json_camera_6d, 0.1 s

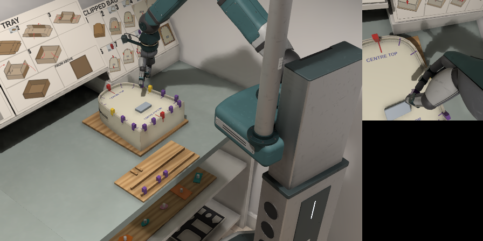R -140 -141 1884, -11 99 3, 8 -2 100, 6, tips 21 18 125, 20 40 112, 6 40 64. Base. Camera 1979, 1 -80 -60
{"arm": {"position": [-0.140, -0.141, 1.884], "rotation": [-0.990, -0.117, 0.079, 0.082, -0.021, 0.996], "gripper": 0.006, "thumb": [0.021, 0.018, 0.125], "index": [0.020, 0.040, 0.112], "middle": [0.006, 0.040, 0.064]}, "base": [0.000, 0.000, 0.000]}

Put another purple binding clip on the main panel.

{"arm": {"position": [-0.160, -0.162, 1.938], "rotation": [-0.953, -0.217, 0.212, 0.218, 0.000, 0.976], "gripper": 0.000, "thumb": [0.021, 0.023, 0.125], "index": [0.020, 0.037, 0.110], "middle": [0.006, 0.040, 0.063]}, "base": [0.000, 0.000, 0.000]}
